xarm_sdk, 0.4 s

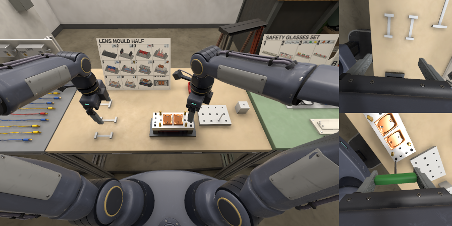R 367 -101 209, 0 0 -100, 90 -44 0, 83. L 388 278 187, 0 0 -100, 100 0 0, 110. Base. Head 0 55. Camera 44 0 656, 57 0 -82, 0 -100 0
right.set_servo_cartesian([367.3, -100.9, 208.8, -179.8, 0.2, 64.0])
right.set_gripper_position(642)
left.set_servo_cartesian([388.0, 278.1, 187.0, -180.0, 0.0, 90.1])
left.set_gripper_position(850)
base.move(0.0, 0.0, 0.0)
head.move(0.0, 55.0)

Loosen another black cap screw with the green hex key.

right.set_servo_cartesian([367.6, -102.7, 205.7, -179.9, 0.4, 60.1])
right.set_gripper_position(541)
left.set_servo_cartesian([388.0, 278.3, 187.0, -180.0, 0.0, 90.1])
